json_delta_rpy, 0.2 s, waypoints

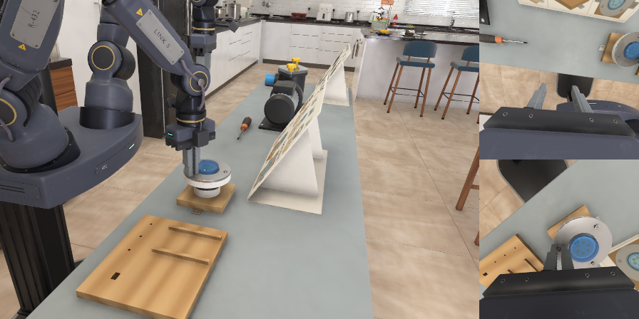R 402 -63 98, 0 1 -100, 54 84 1, 8. L 339 237 262, 0 0 -100, 0 -100 0, 50. Base. Camera 649 -769 486, -16 89 -43, 98 20 5

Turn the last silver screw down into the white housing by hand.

{"right": {"position": {"x": 0.6, "y": -2.3, "z": -0.6}, "rotation": {"roll": -0.5, "pitch": -0.2, "yaw": -28.5}, "grip": 0.00}, "left": {"position": {"x": 0.1, "y": -0.1, "z": 0.1}}, "base": {"forward": 0.1, "left": 0.1, "turn_left": 0.0}}
